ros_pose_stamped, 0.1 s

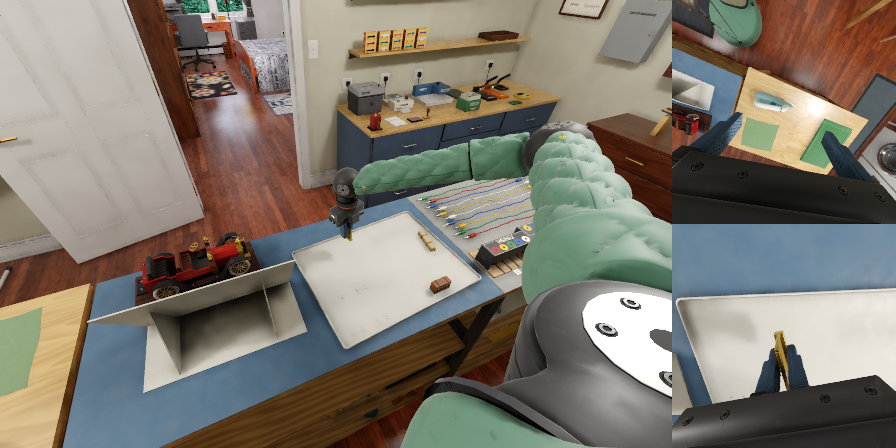R 723 -488 91, 0 -1 -100, 8 -100 1, 11. L 469 650 655, 0 0 -100, 0 100 0, 110. Base. Head -34 41. Camera 130 -46 789, 62 -42 -66, -56 -83 0
right_pose: {position: {x: 0.7230, y: -0.4881, z: 0.0913}, orientation: {x: 0.999, y: 0.041, z: 0.000, w: 0.004}}
right_gripper: {position: 0.0110}
left_pose: {position: {x: 0.4695, y: 0.6496, z: 0.6554}, orientation: {x: 0.000, y: -1.000, z: 0.001, w: 0.002}}
left_gripper: {position: 0.1100}
base: {forward: 0.0000, left: 0.0000, turn_left: 0.000}
head: {pan: -0.589, tilt: 0.720}

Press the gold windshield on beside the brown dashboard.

right_pose: {position: {x: 0.7474, y: -0.4236, z: 0.1069}, orientation: {x: 1.000, y: 0.026, z: 0.000, w: 0.002}}
right_gripper: {position: 0.0000}
left_pose: {position: {x: 0.4690, y: 0.6497, z: 0.6559}, orientation: {x: 0.000, y: -1.000, z: 0.001, w: 0.002}}
